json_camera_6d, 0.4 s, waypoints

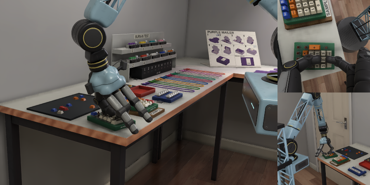R -71 77 986, 25 85 46, 71 16 -69, 10, tips 0 -19 158, 30 113 166, 0 15 160, -30 110 168. Camera 340, 4 -97 -24
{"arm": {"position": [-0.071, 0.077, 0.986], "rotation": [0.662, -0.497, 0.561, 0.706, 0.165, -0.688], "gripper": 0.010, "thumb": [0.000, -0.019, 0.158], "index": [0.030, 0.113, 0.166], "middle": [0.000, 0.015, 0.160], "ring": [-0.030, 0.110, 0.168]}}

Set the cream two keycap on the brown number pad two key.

{"arm": {"position": [-0.070, 0.075, 0.986], "rotation": [0.662, -0.497, 0.561, 0.706, 0.164, -0.689], "gripper": 0.000, "thumb": [0.000, -0.016, 0.156], "index": [0.030, 0.117, 0.164], "middle": [0.000, 0.011, 0.158], "ring": [-0.030, 0.109, 0.169]}}
